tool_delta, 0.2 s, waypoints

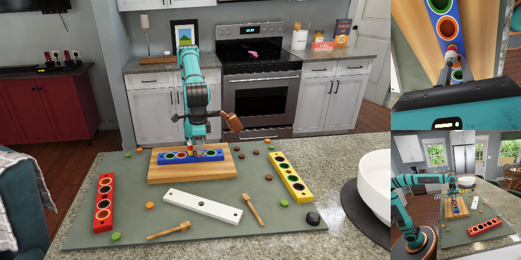R -12 530 810, 0 100 0, -6 0 100, 23. Base. Camera 610, -3 48 88, 100 5 0

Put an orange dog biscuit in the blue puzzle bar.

R500500506500500500499 B500500500
